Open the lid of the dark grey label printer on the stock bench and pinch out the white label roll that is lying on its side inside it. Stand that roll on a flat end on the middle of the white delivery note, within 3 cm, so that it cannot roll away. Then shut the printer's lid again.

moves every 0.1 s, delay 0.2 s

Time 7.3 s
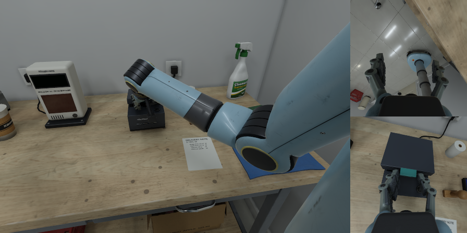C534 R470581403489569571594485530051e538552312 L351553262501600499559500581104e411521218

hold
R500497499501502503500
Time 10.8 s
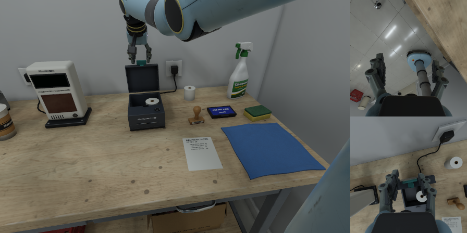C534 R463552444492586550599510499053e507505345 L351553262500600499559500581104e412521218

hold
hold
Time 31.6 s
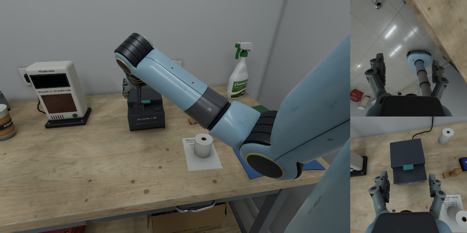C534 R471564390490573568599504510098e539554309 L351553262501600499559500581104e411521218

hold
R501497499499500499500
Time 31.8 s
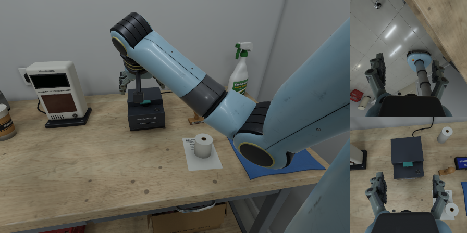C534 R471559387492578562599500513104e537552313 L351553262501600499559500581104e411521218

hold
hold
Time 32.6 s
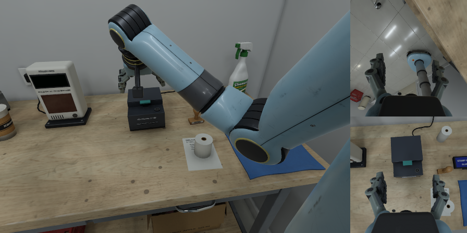C534 R472558387493579561599499513103e536551314 L351553262501600499559500581104e411521218

hold
hold
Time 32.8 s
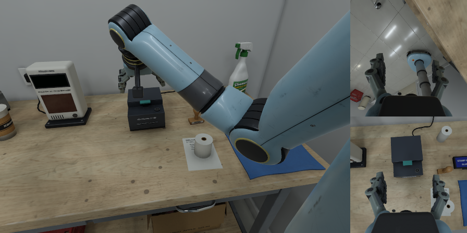C534 R472558387493579561599499513104e536551314 L351553262501600499559500581104e411521218

hold
hold
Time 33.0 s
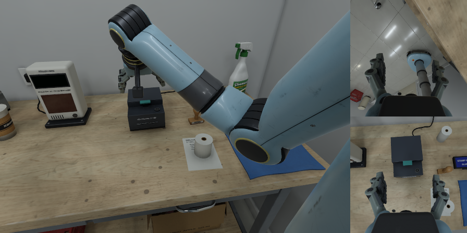C534 R472558387493579561599499513104e536551314 L351553262501600499559500581104e411521218

done
